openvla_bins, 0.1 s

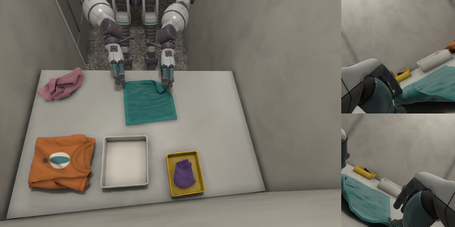R -243 -168 903, 5 88 47, 15 46 -88, 26, tips 22 34 153, 30 81 155, 6 81 155. L -28 -153 929, -7 89 44, -24 -45 86, 27, tips 21 -34 153, 30 -82 154, 6 -81 154. Base. Camera 822, 13 -41 -90

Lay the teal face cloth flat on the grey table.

128 127 127 129 128 128 56 128 128 128 128 128 128 128 128 128 128 127 128 129 128 128 54 128 128 128 128 128 128 128 128 128 128 128 128
